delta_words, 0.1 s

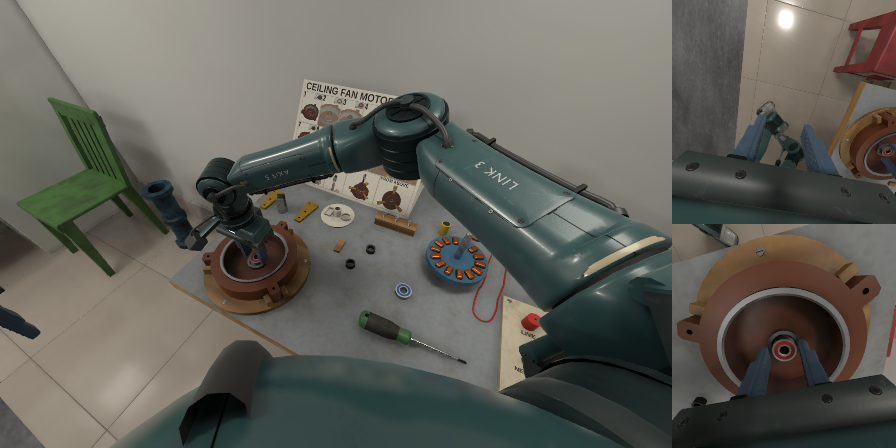R -183 456 350, 2 100 5, -90 -1 44, 37. L -406 322 102, 0 100 1, 45 -1 89, 46. Base. Head -18 46. Camera 504, 0 72 70, 100 0 0

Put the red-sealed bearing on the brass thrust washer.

R right 0 tipaway 0 open 6 L right 0 B500500500
